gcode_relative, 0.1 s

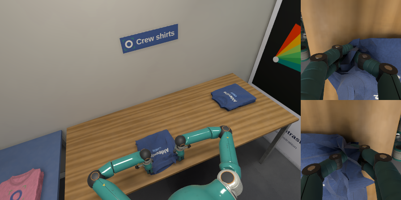R 431 -120 34, 9 0 -100, -100 0 -9, 0, tips 0 -12 144, 12 4 147, -12 6 145. L 431 117 36, 9 0 -100, 100 0 9, 0, tips 0 8 144, 12 -4 147, -12 -8 143. Base. Camera -124 170 1185, 72 -18 -67, -34 -93 -11

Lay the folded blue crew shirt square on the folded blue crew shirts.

T1 G91 G1 X0.9 Y-0.4 Z7.6 A-0.1 B-0.3 C-0.5 S0.0
T2 G91 G1 X1.2 Y0.8 Z9.2 A0.1 B-0.7 C0.0 S0.0
